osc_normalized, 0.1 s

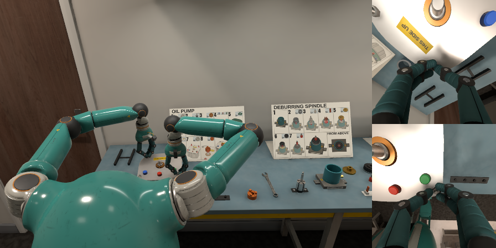R 392 -158 150, 0 0 -100, 9 -100 0, 4, tips 0 -10 146, 12 10 147, -12 11 147. L 526 1 152, 0 0 -100, -74 68 0, 0, tips 0 9 144, 12 -3 145, -12 -8 145. Base. Camera -464 -270 828, 89 6 -46, 4 -100 -6

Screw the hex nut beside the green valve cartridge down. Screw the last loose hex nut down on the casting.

[0.000, -0.002, 0.020, 0.000, -0.001, 0.162, 0.96, 0.000, 0.000, 0.000, 0.000, -0.008, -0.002, 0.000, 0.000, 0.000, -0.001, 0.000, 0.020, -0.001, 0.002, 0.164, 1.00, 0.000, 0.024, 0.013, 0.000, -0.024, 0.007, 0.000, -0.009, 0.009, 0.000, 0.000, 0.000]
